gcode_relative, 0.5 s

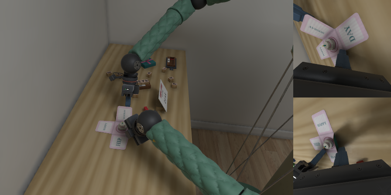R 733 -124 52, 1 37 -93, -1 -93 -37, 0. L 706 -1 16, 41 -41 -82, -58 58 -58, 0. Base. Camera 606 608 717, 5 -78 -63, -99 -10 5

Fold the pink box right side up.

T1 G91 G1 X3.3 Y44.1 Z-8.4
T2 G91 G1 X0.0 Y0.0 Z0.0 A0.0 B0.0 C0.0 S0.3
